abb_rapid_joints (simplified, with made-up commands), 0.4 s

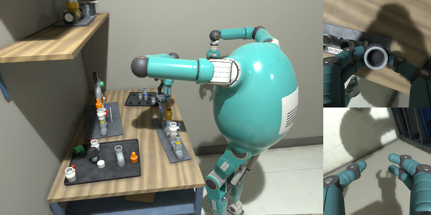R joints 79 76 -62 119 95 -89 31, 396 -248 204, 0 0 -100, 87 50 1, 38, tips 0 -28 145, 12 27 147, -12 27 146. L joints 86 65 -78 124 -100 97 60, 383 242 161, 8 31 -95, 95 -31 -2, 33, tips 0 25 144, 12 -27 146, -12 -24 145. Torso joints 481. Base. Camera -472 1001 745, 65 -58 -49, -67 -74 -3
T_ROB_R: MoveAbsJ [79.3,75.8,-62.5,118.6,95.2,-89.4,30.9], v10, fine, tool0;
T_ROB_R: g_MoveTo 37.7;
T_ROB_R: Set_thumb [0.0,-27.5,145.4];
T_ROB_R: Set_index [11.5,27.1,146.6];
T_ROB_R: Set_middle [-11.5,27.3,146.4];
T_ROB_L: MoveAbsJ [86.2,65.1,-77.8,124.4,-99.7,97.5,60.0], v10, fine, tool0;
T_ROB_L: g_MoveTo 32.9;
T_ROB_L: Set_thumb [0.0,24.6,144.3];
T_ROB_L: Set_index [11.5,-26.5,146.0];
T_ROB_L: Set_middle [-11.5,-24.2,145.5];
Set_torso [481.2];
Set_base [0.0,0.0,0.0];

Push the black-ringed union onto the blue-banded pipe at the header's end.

T_ROB_R: MoveAbsJ [79.5,75.8,-62.4,118.6,95.2,-89.5,31.0], v10, fine, tool0;
T_ROB_R: g_MoveTo 37.3;
T_ROB_R: Set_thumb [0.0,-27.4,145.4];
T_ROB_R: Set_index [11.5,27.0,146.6];
T_ROB_R: Set_middle [-11.5,27.2,146.5];
T_ROB_L: MoveAbsJ [84.9,64.9,-78.6,124.5,-101.5,96.4,60.2], v40, fine, tool0;
T_ROB_L: g_MoveTo 18.0;
T_ROB_L: Set_thumb [0.0,-0.9,133.8];
T_ROB_L: Set_index [11.5,-2.6,137.6];
T_ROB_L: Set_middle [-11.5,-3.3,138.5];
Set_base [0.0,-0.1,0.0];
